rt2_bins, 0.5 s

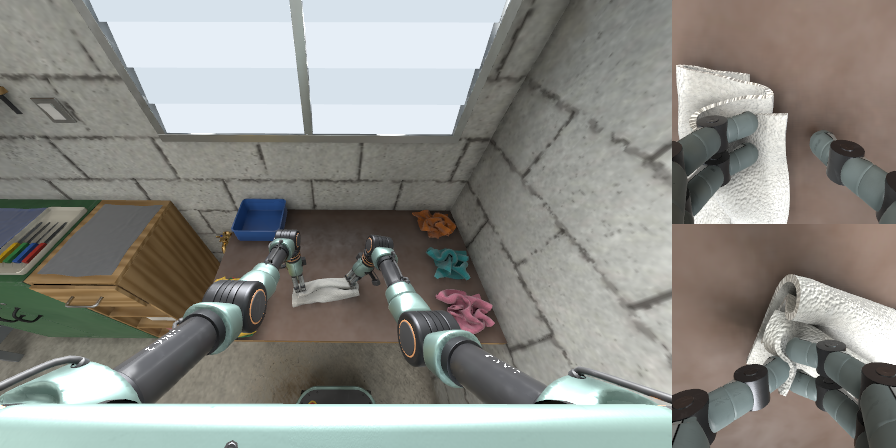R 526 -72 38, -3 28 -96, -52 82 25, 0, tips 0 -5 141, 12 9 145, -12 9 145. L 522 144 26, -18 -6 -98, 95 25 -19, 34, tips 0 26 145, 12 -25 147, -12 -25 147. Base. Head 0 50. Camera 132 0 857, 64 0 -77, 0 -100 0

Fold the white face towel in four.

0 128 128 128 128 128 128 255 128 128 128 128 128 128 128 128 128 127 128 126 128 128 128 209 128 124 126 128 131 126 128 131 127 128 128 128 128 128
